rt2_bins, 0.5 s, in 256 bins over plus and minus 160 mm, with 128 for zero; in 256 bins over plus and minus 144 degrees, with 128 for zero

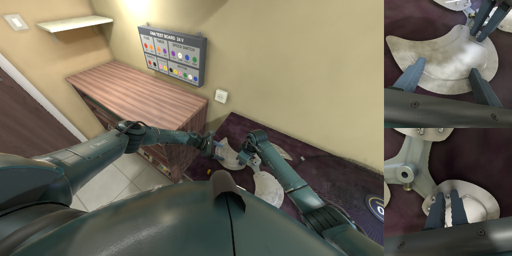R 465 -177 769, 0 0 -100, -83 56 0, 11. L 503 -67 767, 12 -82 -55, -99 -14 0, 72. Base. Head 11 49. Camera 102 16 1395, 65 13 -75, 20 -98 0

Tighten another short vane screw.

0 128 128 128 128 128 181 230 128 128 128 128 128 128 87 128 128 128 128 128
